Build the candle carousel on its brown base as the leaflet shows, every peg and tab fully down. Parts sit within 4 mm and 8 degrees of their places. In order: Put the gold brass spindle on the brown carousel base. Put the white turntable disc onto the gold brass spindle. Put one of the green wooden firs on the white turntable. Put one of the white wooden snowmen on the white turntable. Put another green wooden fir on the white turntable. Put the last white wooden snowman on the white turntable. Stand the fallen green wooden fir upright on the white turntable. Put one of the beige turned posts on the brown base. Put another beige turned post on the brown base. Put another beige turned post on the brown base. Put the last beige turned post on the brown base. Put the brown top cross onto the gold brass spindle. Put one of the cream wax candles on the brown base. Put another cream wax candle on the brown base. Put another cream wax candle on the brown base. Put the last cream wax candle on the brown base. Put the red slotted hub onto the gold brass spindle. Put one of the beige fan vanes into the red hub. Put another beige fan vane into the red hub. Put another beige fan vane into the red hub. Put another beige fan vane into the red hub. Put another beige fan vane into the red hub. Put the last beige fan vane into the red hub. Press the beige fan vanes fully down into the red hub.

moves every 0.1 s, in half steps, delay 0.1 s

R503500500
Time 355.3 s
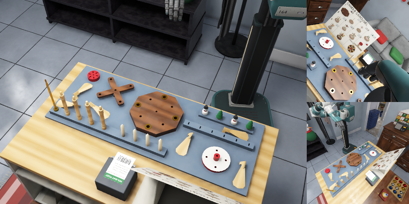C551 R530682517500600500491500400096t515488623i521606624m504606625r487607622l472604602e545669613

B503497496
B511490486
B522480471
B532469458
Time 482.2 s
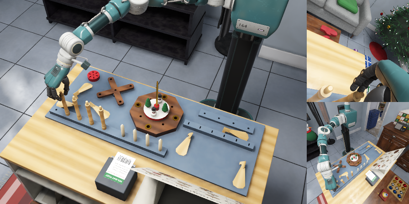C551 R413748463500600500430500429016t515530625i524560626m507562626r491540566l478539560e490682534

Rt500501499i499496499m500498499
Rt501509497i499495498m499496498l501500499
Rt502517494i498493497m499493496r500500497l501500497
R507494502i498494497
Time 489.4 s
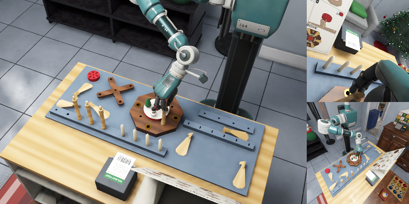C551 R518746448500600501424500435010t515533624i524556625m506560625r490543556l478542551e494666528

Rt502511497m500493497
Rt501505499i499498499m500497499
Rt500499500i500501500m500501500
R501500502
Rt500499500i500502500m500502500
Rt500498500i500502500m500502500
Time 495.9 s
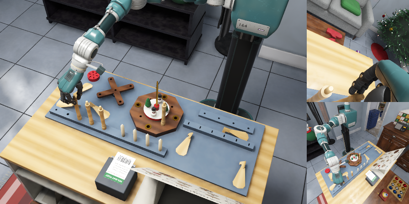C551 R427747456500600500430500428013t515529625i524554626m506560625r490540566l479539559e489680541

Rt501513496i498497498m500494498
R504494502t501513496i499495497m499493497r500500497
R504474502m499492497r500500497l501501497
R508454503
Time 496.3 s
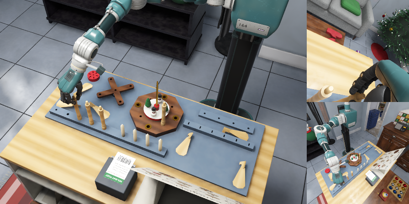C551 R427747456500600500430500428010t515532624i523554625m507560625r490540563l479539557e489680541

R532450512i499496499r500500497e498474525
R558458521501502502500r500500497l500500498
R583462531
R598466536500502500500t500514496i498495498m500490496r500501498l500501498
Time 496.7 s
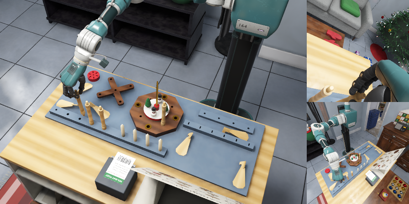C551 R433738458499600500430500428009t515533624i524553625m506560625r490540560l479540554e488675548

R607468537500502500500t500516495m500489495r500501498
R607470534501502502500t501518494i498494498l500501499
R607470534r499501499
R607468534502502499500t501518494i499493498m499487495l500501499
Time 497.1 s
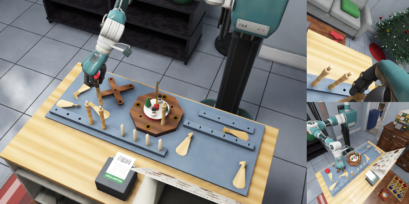C551 R454731465498600500429499429008t515533624i523553625m506560625r491541557l479540552e489675564

R608468535502504499500m499487494r499501499l500501499
R608468535
R608470535
R608468535502502499500i498495498r500502499
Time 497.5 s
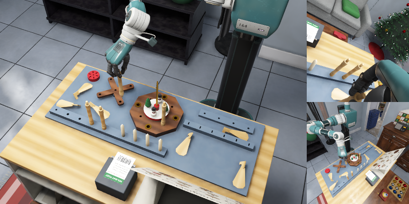C551 R476725473498600501428499431008t515533624i524551625m506560625r490541556l478542551e490678573

R610468534
R610466534500502500500e504484505
R610468534e502480499
R608468533503502500500
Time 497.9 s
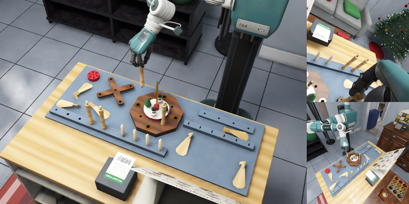C551 R498718480498600501427499431008t515533624i523551625m506560625r490543556l478542551e491677575

R612482524
R610496510503502500500
R588532482
R562566459501502502500
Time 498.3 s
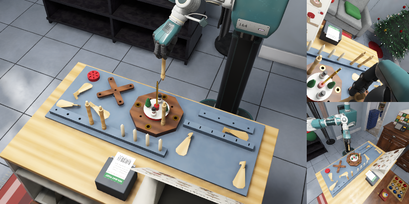C551 R520714486497600501426498433008t515533624i523551625m506560625r490543556l478542551e490669567

R538588446t500518494i499496498e501482404
R522590443e503498412
R511578458e503512436
R506562476
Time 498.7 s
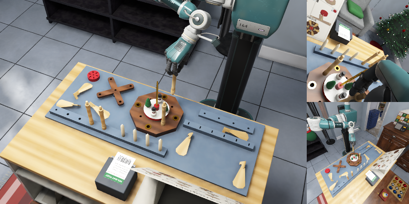C551 R529730476496600503425499433008t515533624i523552625m506560625r490543556l478542551e491664547

R503534492
Rt499515495i500497499
R504498499t499512497i500499500m500489495
hold
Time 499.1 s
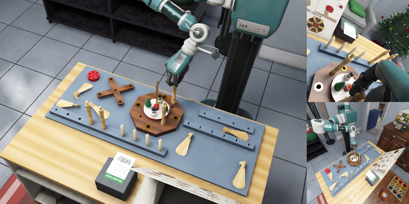C551 R529739473497600503425499434008t515533624i523552625m506560625r490543556l478542551e491667541

Rt499512496
R500500494t499513496
R499502490
hold
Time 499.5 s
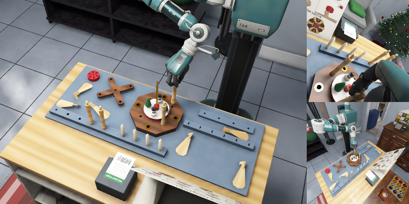C551 R529739472497600503425499434008t514532624i524552625m507560625r490543556l478542551e491667540

hold
hold
hold
R503500500
R503502500
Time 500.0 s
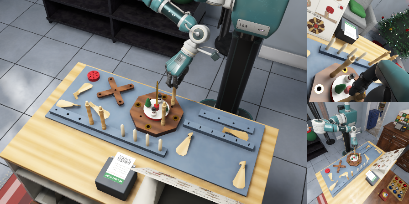C551 R529739471497600503425499434008t514532624i524552625m507560625r490543556l478542551e491667540

R503504503
R501504502
R501504502
R501504502
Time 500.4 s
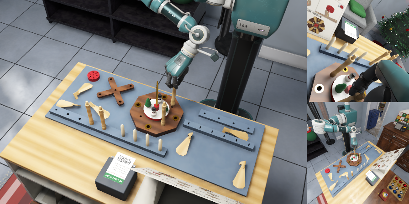C551 R529740471497600503425499434008t514532624i524552625m507560625r490543556l478542551e491668540

R501504502
R501504502
R501504502
R504506502i500500499m499488494
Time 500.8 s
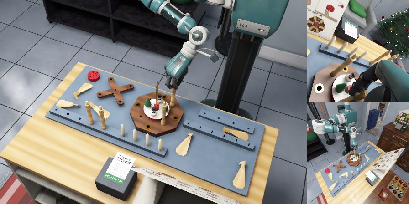C551 R529741471497600502425499434008t514532624i524552625m507560625r490543556l478542551e491668540

R505508503497500503500
R507508505
R504508505497500503500
R503510503
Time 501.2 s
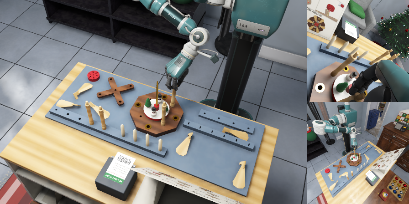C551 R529743472496600501425498434009t514532624i524553624m507560625r490543556l478542551e490669539

R503510500
R503510500
R503510500
R503510500
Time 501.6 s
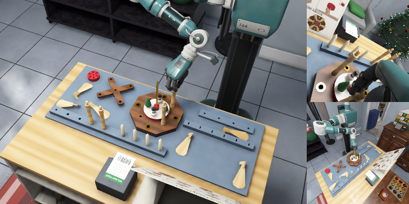C551 R529745472495600501425497434009t514532624i524553624m507560625r490543556l478542551e490670538

Rt500514496
R503498503t500516495i499498500m499487493
hold
hold
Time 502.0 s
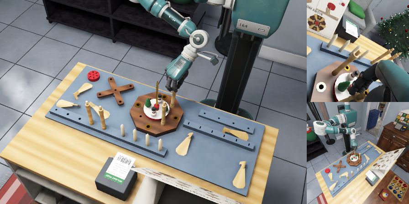C551 R529746472495600501425497434009t515532624i524553625m507559625r490543556l478542551e490671538

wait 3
Rt500508498i500499500m499493497
Rt500501500i500499500m500499500
Rt500499500i500501500m500501500
Rt500498500i500502500m500502500
Rt500498500i500503500
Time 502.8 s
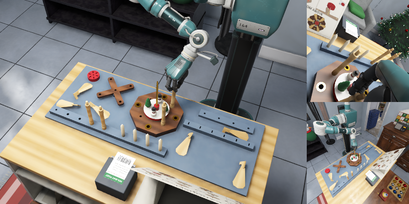C551 R529745472495600501425497434011t515531625i524553625m506561626r490543556l478542551e490671538

Rt500498500i500504500m500502500
Rt500493500i500513500m500508500r500498504l500499503
Rt500493500i500514500m500509500r500499504
Rt500495500m500506500r500498507l501498506
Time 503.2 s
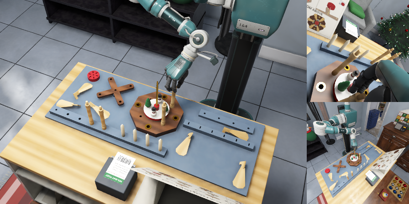C551 R529746472495600501425497434019t514528625i524559625m506564625r490543556l478541551e490671538

Rr500500504l500499504
Ri500502500r500500503l500500503
Rr500500502l500500502
R503486500r500500502
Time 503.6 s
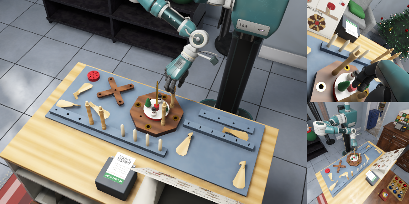C551 R529746472495600501425497434032t514523625i524570625m506570625r490541563l478540557e490671538

R503464500
R504446502r500500502l501500501
R505438503r500499501
R496430501r500499501l500500501e502474530
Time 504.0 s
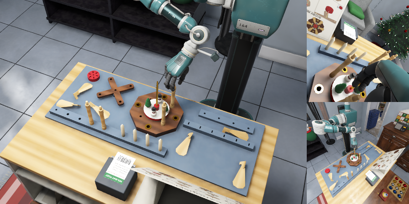C551 R529739472495600500425497434033t514523625i524570625m506570625r490541565l478540558e490669541

R482418497502498499500e503476543
R455426491e498490558
R422454486500498497500e494514566
R398482481500498497500e493528562
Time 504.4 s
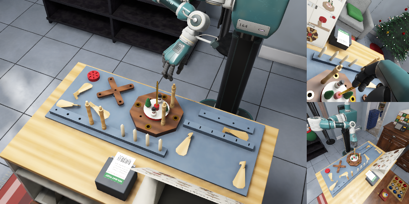C551 R524724471496600501426497433033t514523625i524570625m506570625r490540566l478539559e490664549

R388494478e494532551
R388498478500498500500e498526537
R391500479500498500500e498520528
R391500479500498500500e499512517
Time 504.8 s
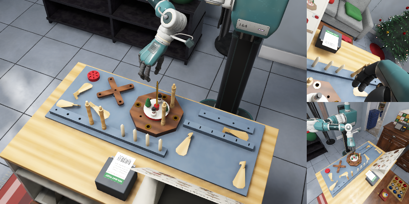C551 R501722466498600501427499432033t514523625i524570625m506570625r490540566l478539559e489669559

R390498477500498500500
R390500477500498500500
R391506479500498500500
R392514477500498500500
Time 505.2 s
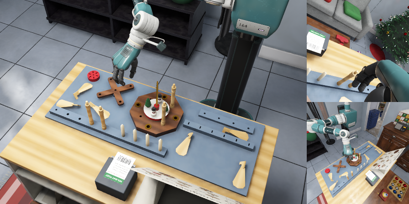C551 R478722461499600501428500431033t514523625i524570625m506570625r490540566l478539559e489671560

R395524478499498498500
R400536476e500502463
R404548478498498501500
R416550480498496501500
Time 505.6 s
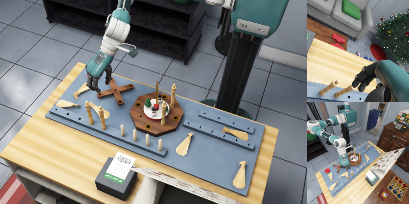C551 R454727456500600501429501430033t514523625i524570625m506570625r490540566l478539559e489672554

R433546484
R457532490
R485514495
R502502499
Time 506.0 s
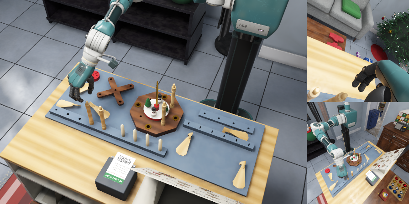C551 R439736452500600500430500429033t514523625i524570625m506570625r490540566l478539559e489675545

hold
R504498502500500500500
hold
hold
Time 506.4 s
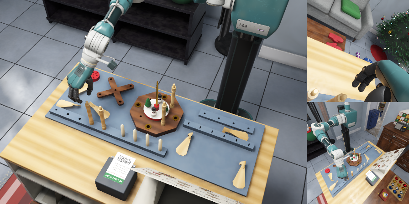C551 R438737452500600500430500429033t514523625i524570625m506570625r490540566l478539559e489675545

R512518495
R518538490
R516550488
R512546492
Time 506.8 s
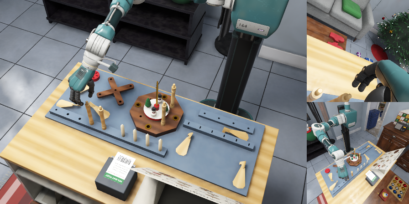C551 R440741451500600500430500429033t514523625i524570625m506570625r490540566l478539559e489676544

R509528498
R506508500
R504498502
hold
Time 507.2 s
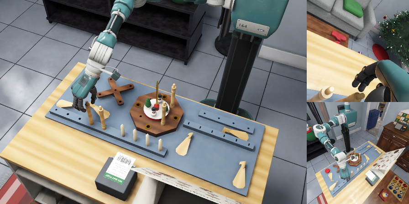C551 R441747450500600500430500429033t514523625i524570625m506570625r490540566l478539559e489678542

Rt501504500i500498500m500497500
Rt501506500i500496500m500495500
Rt501506500i500496500m500495500
Rt500506500i500496500m500495500
Rt500505500i500496500m500495500
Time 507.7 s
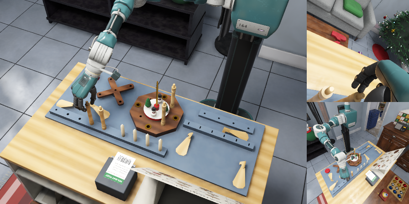C551 R441747450500600500430500429024t515528625i524567625m506566625r490540566l478539559e489678542

Rt500505500i500496500m500495500
Rt500505500i500496500m500495500
Rt500500499i500495500m500500499
Ri500495500m500500499
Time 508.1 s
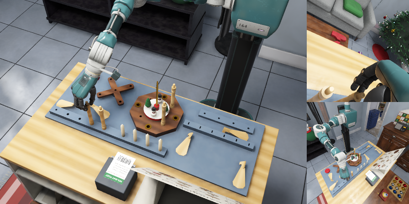C551 R441747450500600500430500429015t515532625i524562625m506562626r490540566l478539559e489678542

Ri500495500
Ri500495500
Rt500499500i500495500
Ri500494500
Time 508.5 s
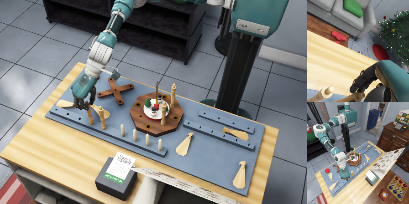C551 R441747450500600500430500429014t515531624i524557626m506562625r490540566l478539559e489678542

Rt500503499i499499499m500499499
Rt500509498i499497498m500496499r500500498l501500499
Rt501510498i499498498m500495499r500500497l501500497
R504494502i499497499
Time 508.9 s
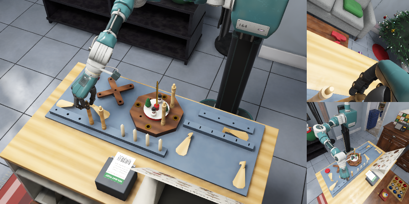C551 R441747450500600500430500429010t515532624i523553625m506562625r490540565l478539559e489678542

R504478502t500509497i499496499m499493497r500500497e502486496
R505460503t500511496m499492496r500500497l501500498e501482502
R519456515501500502500l501501498
R535466531t500511497i499498499m500491496r500500497l500501498
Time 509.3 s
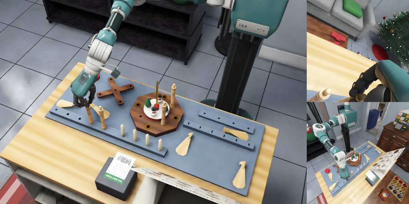C551 R441743450500600500430500429005t516535623i523549624m506561625r490540562l479540556e489676543

R555476548501502502500m500490496l500500498
R570482558501504502500t499511497i500498499m500489496r500501497l500500498
R581484562501504502500t499513496i500497499l500501498
R587486554501504502500t499515495m499488495r500501498l500501498
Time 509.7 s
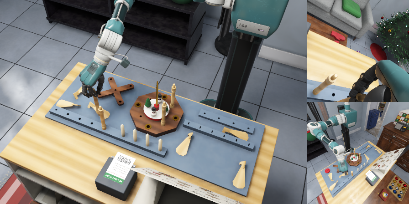C551 R451738459499600501429500430004t516536623i522549623m506561625r490540559l479540553e488675556

R596490533501504502500i499497499r500501498
R601492512501504502500i499496498m500487494l500501499
R603496490501504502500m500486494r499501499e500486484
R602500474e498480459
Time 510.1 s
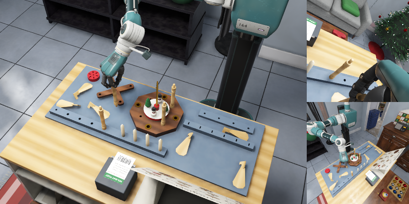C551 R470735467497600501427499432003t516537623i522547623m506562625r490542556l478541551e489677565

R597502462501502502500t501511496i499496499m500495499r499501500e498478443
R590506461501504502500t503512496i498494499m500500501r500501500e500478436
R566514472t501496502i501503502m501505504r500498510l501497509
R532514488t500499502i501501501m500501503
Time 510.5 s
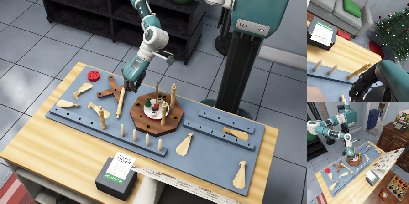C551 R490736460496600502425499433000t515542622i523549624m506551622r490542556l478542551e489672554

R508506501t500500502m500500503
Rt500503501m500497501l500500502
Rt501501500i499499500m500499500
Rt501510496i498495498m500495497r500500499l500500498
